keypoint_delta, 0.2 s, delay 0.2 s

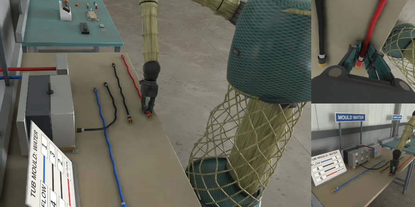R 67 905 1331, 1 100 -8, 96 1 29, 22. Camera 925, 7 54 84, 99 -12 0

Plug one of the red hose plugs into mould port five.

R501503502519501504478500492
